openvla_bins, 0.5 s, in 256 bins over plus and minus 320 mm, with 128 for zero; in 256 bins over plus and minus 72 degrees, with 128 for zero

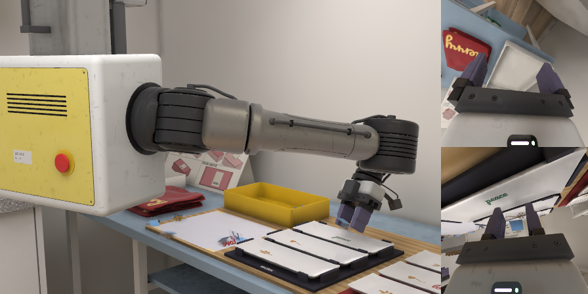R 306 181 1318, -39 90 -21, 51 2 -86, 40. L -441 -38 1665, 1 99 17, -85 -8 53, 94. Base. Camera 475, -1 -99 -17

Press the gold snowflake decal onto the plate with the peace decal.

137 137 123 135 116 132 145 128 128 128 128 128 128 255 128 128 128
